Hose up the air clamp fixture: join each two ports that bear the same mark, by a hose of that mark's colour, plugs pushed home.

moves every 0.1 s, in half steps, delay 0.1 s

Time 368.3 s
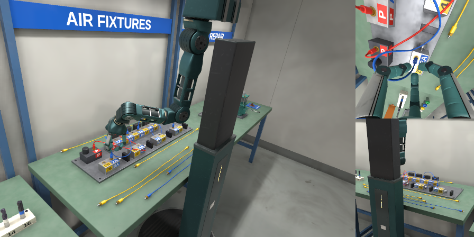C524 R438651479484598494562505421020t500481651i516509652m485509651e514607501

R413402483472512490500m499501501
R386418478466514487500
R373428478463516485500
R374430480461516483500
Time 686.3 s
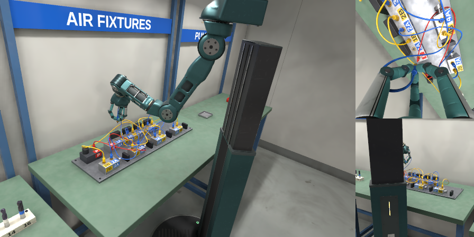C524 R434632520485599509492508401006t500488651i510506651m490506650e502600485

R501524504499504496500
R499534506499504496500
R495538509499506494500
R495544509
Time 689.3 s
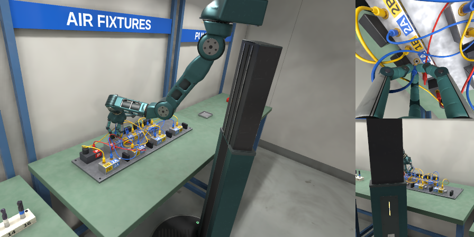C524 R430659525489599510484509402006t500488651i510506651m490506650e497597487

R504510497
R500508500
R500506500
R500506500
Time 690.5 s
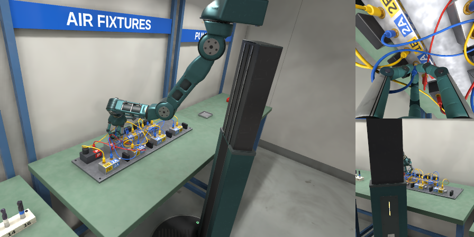C524 R430662525488598512484510402006t500488651i510506651m491505650e498598487

Rt500529479
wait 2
R500512500
R500516500
R502520500
R502526498
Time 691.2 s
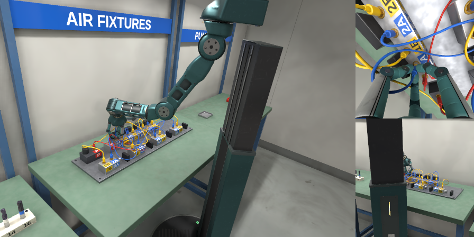C524 R430662525488598513484510402006t500489651i510506650m491505650e498598487

R500528500
R502530500
R502530500
R502532498
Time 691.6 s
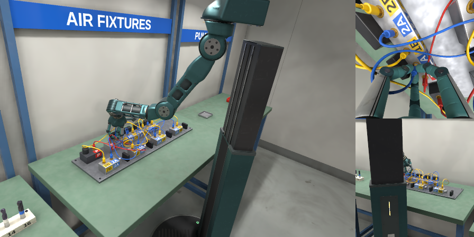C524 R430663525487598513484511402006t500489651i510506650m491505650e497597487

hold
hold
hold
R500522500
R500514500
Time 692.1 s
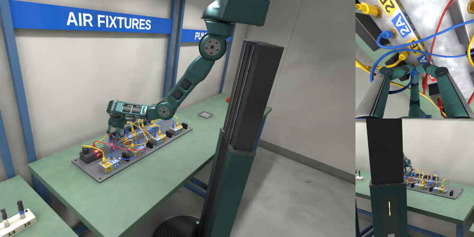C524 R430664525487598513484511402006t500489651i510506650m491505649e497597487

R500506498
R500500500
R500496500
hold
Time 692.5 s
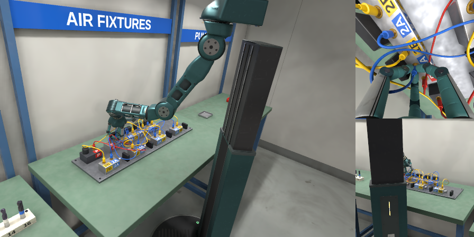C524 R430664525488599512484510402006t500488651i510506650m491505649e498598487

Rt500524485i470483476m528484477
Rt500521488i475485481m524486482
Rt500524485i471483477m527484478
Rt500527482i468482472m530482474
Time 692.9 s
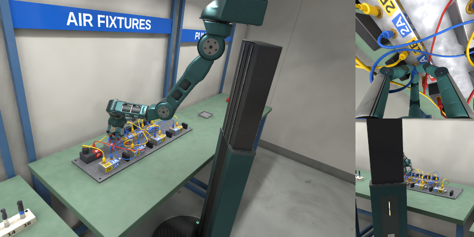C524 R430664525488599512484510402006t500488651i510506651m491505650e498598487

Rt500530479i465480468m533481469
Rt500529480i466480469m533481471
Rt500522486i473485479m525485480
R500498498t500506496i491495494m508495495
R502498498t500494501i504503501m495503502
Rt500493502i506504502m493504503
Rt500493502i507504502m492504503
R502496498t500495501
R502482500t500497500i502501500m498501500
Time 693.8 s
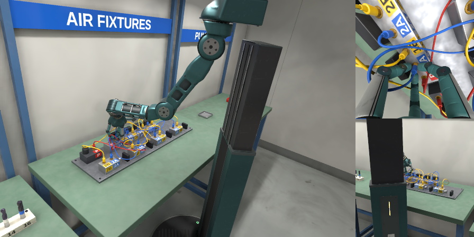C524 R430664524488599512484510402019t500482653i515509652m485509652e498598487

R502464500
R506448497m501499499
R509438493
R514432488t500501500
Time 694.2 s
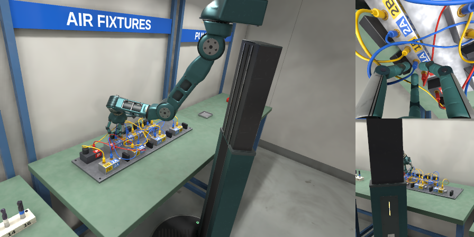C524 R431657524488599512484510402023t500479653i517510652m483510652e499599486

R520432483
R520432483t500502500
R520430487500502500500
R520434487499502508500
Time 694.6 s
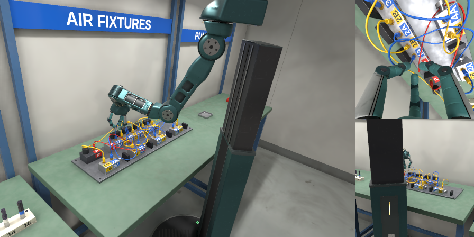C524 R434643521488598512484510402022t500480653i517510652m484510652e502600485

R522440485498500516500
R522450485498498516500
R518460487500500514500
R511476492499500510500
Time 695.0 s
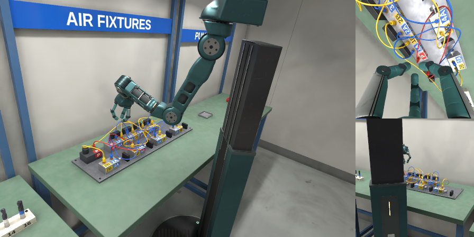C524 R439630518479597512483508402022t500481653i517510652m484510652e507602484

R503490495
hold
hold
hold
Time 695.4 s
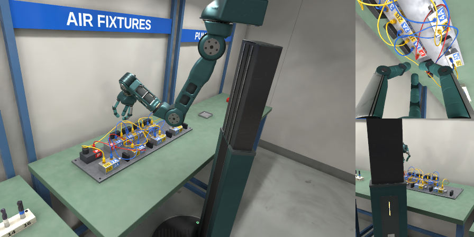C524 R440626517474596511483507402022t500481653i517510652m484510652e509603483

hold
R507500479502492502500t500497500i502501500m497502500
R514500456505482505500t500491500i507504500m493504500
R519500439507474507500t500486500i512507500m488507500
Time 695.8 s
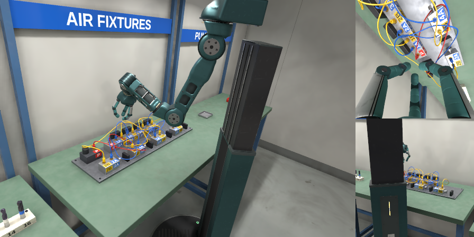C524 R440626516474596511485507401022t500481653i517510652m483510652e510603483

R522500430507470507500t500484499i515509500m485508500
R525502424507466507500t500489499
R527502419507464509500t500494500
R526502415509464509500
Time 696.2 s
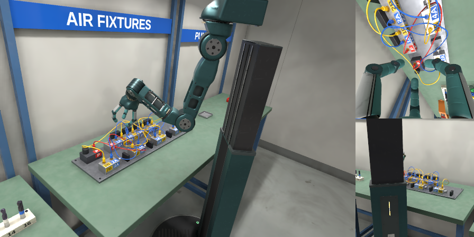C524 R445626501467594510505513401054t500464652i531518652m469518652e523606478

R528502413509464509500
R528506413507470507500
R530512415507476503500
R528520417507478503500
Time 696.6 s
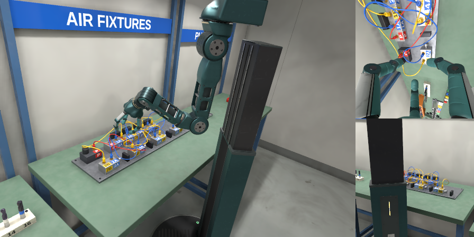C524 R450627483459591507528520406060t500462653i533519652m467519652e536607478

R527524419505480503500
R525528426504482501500
R524528432504482501500
R522526440504484501500
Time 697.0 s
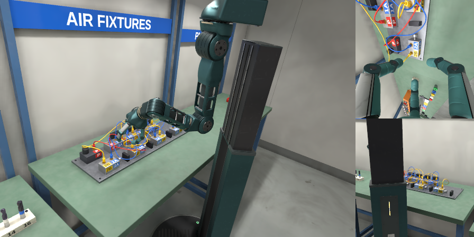C524 R456631467456590506540526412060t500462653i533519652m467519652e541607481

R517522451504488501500
R510514470
R504504489500496500500
R500500500
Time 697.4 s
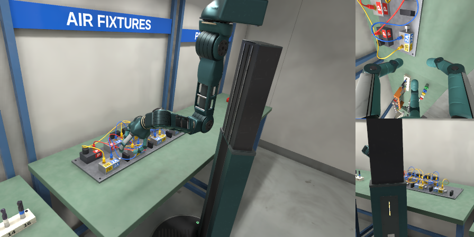C524 R460636456454589505547529417060t500462653i533519652m467519652e541607483

hold
hold
hold
hold
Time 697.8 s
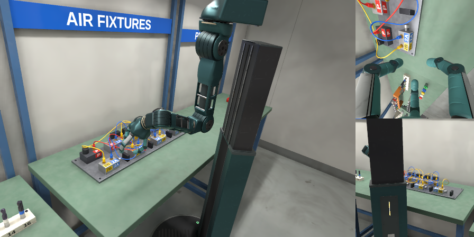C524 R460636456454589504548529417060t500462653i533519652m467519652e541607483

hold
hold
hold
hold
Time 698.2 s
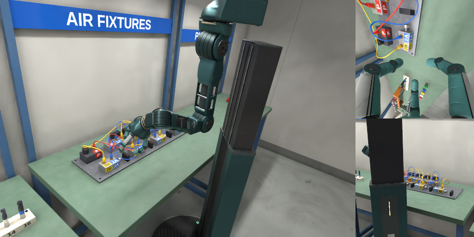C524 R460636456454589504548529417060t500462653i533519652m467519652e541607483

hold
hold
hold
hold
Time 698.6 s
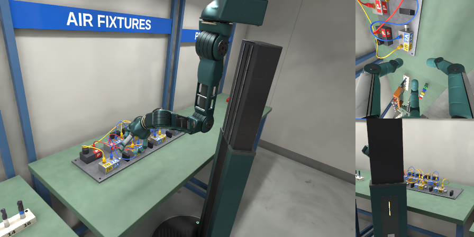C524 R460636456454589504548529417060t500462653i533519652m467519652e541607483

done
